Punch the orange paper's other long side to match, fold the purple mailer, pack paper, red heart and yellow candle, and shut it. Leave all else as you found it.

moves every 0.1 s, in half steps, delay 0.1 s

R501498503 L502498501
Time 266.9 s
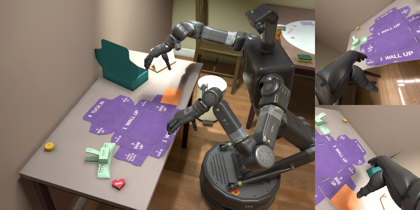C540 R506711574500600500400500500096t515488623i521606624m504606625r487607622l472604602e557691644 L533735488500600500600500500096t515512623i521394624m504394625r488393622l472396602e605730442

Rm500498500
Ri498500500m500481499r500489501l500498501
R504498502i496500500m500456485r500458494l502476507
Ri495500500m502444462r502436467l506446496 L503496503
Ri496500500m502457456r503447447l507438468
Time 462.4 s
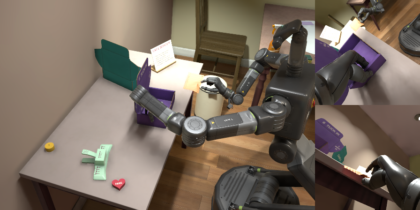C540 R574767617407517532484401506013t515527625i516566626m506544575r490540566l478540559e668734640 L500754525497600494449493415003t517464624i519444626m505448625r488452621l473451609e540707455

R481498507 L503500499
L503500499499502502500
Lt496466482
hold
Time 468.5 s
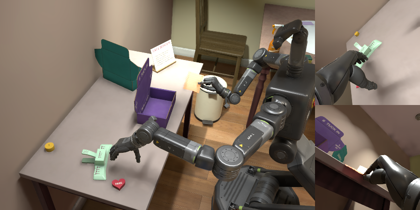C540 R571767617407517532484401505000t515540625i516553626m506545563r490543556l478542551e666733640 L472749455501600498596498473085t515503625i521403626m504403626r488403621l472402606e564703413

L481504445501458503500
L481504445501458503500
L480504447499458502500
L479504449500460500500
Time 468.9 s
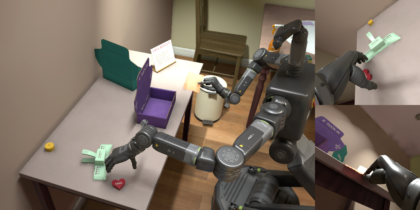C540 R571767617407517532484401505000t515540625i516553626m506545563r490543556l478542551e666733640 L468750444500600499600500501085t515503625i521403626m504403626r488403621l472402606e564703413

L482502457500466500500e490494508
L487502466502472501500
L494498480499484502500
L500498491
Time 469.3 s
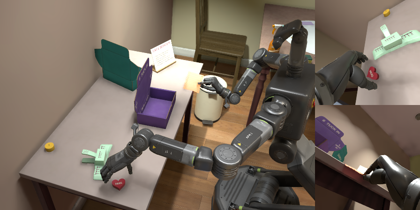C540 R571767617407517532484401505000t515540625i516553626m506545563r490543556l478542551e666733640 L464751438500600500598500520085t515503625i521403626m504403626r488403621l472402606e563703414

hold
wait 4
R504498500
hold
R504500500
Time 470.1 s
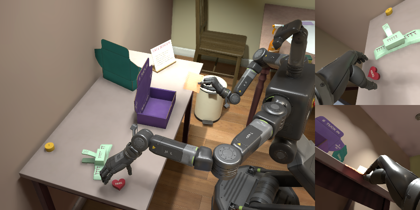C540 R571767617407517532484401505000t515540625i516553626m506545563r490543556l478542551e666733640 L464751437500600499598500520085t515503625i521403626m504403626r488403621l472402606e563703415

hold
hold
hold
R509480495t501516494i502485494 L503508499t500496500i500503500m500505500r500506500
R514462489i503484494 L503520499
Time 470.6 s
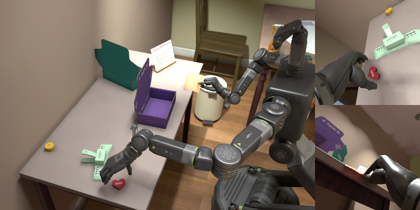C540 R571767617407517532484401505000t515540625i516553626m506545563r490543556l478542551e666733640 L464751437500600499598500520085t515503625i521403626m504403626r488403621l472402606e563703415

R521436479500500500500 L505538498r500506500
R521422468t501516494e519466515 L503544499502502501500t500497500i500503500m500505500r500506500
R509418447497500501500e498472510 L503544499t500497500m500505500r500506500
R489428427496500500500e468490499 L502532501t500497500i500503500m500505500r500506500l500497499
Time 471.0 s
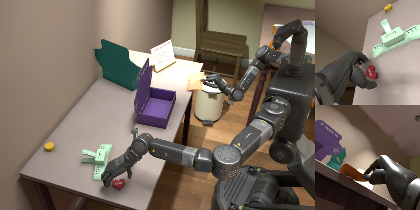C540 R575755613407517532483402505000t516540625i518553626m506545563r490543556l478542551e670728643 L465759437500600500598500519075t515498625i521407626m504410626r488411621l472402606e563704415

R471442410491498500500e439510483 L504518502t500497500i500503500m500505500r500505500
R461448401491498500500e422520473 Lt500497500m500505500r500505500
R458454400491498500500e413524465 L502496501t500497500i500503500m500505500r500505500
R459454398491500500500e408526456 Lt500497500m500505500r500505500
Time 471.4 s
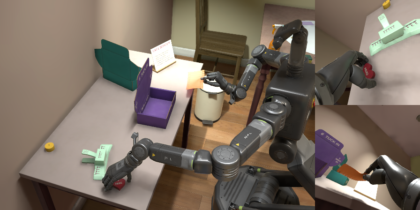C540 R569744595407519530483402510000t516541625i518553626m506545563r490543556l478542551e657730639 L465763437500600500598500519067t515495625i521411626m504416626r488418621l473400605e563704415

R459454398489500500500e405526448 Lt500497500i500503500m500505500r500505500
R459454398489498500500e406522440 Lt500497500m500505500r500505500
R459454398491498500500e407520434 Lt500497500i500503500m500505500r500505500
R458452400491498500500e409516426 Lt500497500i500503500m500506500r500505500
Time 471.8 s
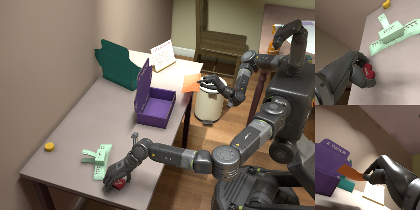C540 R561736576407522528482403517000t516541625i518553626m506545563r490543556l478542551e639735628 L464763437500600500598500519059t515492625i521414626m504422626r488424621l473401605e563704415

R458454400491500500500e415518417 Lt500497500i500503500m500506500r500504500
R461454403491500500500e432534412 Lt500501500i500503500m500501500r500504500
R469464422491500500500e459546422 Li500504500r500504500
R479474444e480548438 Lr499504500
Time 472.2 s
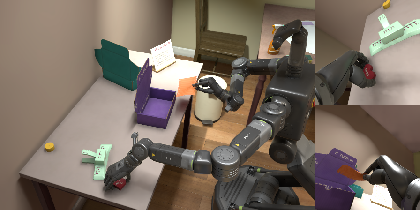C540 R552727555407524527482404523000t516541625i518553626m506545563r490543556l478542551e626741612 L464763437500600500598500519055t516492625i521418626m504425626r488429621l473401605e563704415

R490486474e493528466 Li500504500r499504500
R500492491 Li501505500r500504500
Li501506500r500504500
R504498502 Lt500501500i500506500r500504500l500498499
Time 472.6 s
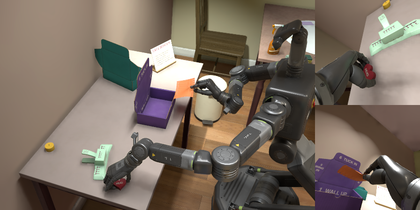C540 R550726551407524527482405524000t516541625i518553626m506545563r490543556l478542551e625744608 L464763437500600500598500519053t515492625i521423626m504425626r488434621l472401605e563704415

R502498501 Li500507500r500504500
Lt500496499i500502499m500502499r500496500l500501500
R491498500498500499500 L502488501t500489499i500503499m500503499l500501500
R471496500497504497500 L502474501t501483499i500504499m500504499l500499500
